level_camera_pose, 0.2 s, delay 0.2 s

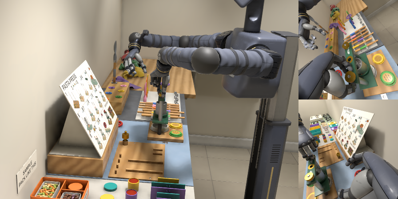R -23 464 1851, 49 73 -47, -69 0 -72, 62, tips 14 8 124, 24 85 125, 6 85 125, -10 40 66, -22 39 60. L 87 504 1638, 0 100 0, 16 0 -99, 30, tips 15 -24 124, 24 -68 125, 6 -70 125, -10 -40 66, -21 -39 59. Base. Camera 1521, 2 31 95, 100 -6 0
R494616713549573453431500428062t500500500i500500500m500500500r500500500l500500500 L522626660500600500516500401030t500500500i500500500m500500500r500500500l500500500 B500500500

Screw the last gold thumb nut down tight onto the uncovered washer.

L522626660500600500517500401023t500495500i500501500m500506500
